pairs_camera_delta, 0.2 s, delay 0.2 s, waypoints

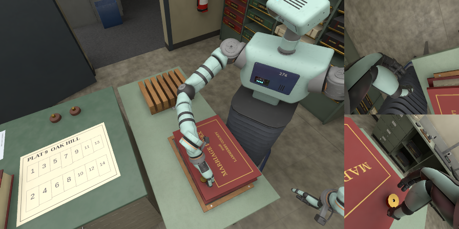R 147 274 793, 10 62 78, 47 66 -58, 46, tips 9 4 104, 17 63 105, 4 63 105. L 449 284 653, -43 -8 90, -69 -61 -38, 30, tips 12 -18 104, 17 -60 105, 3 -60 105. Base. Camera 1736, -9 -62 -78

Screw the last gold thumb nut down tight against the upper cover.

R: position x=-4 y=-6 z=+2 rotation rx=+0.1 ry=-0.1 rz=+0.0 grip=-12 thumb thumb_x=+3 thumb_y=+11 thumb_z=+1 | L: position x=+1 y=+0 z=-1 rotation rx=-0.2 ry=+0.3 rz=-0.1 thumb thumb_x=+0 thumb_y=+0 thumb_z=+0 index index_x=+0 index_y=+0 index_z=+0 middle middle_x=+0 middle_y=+0 middle_z=+0 | base forward=+0 left=+0 turn_left=+0.0
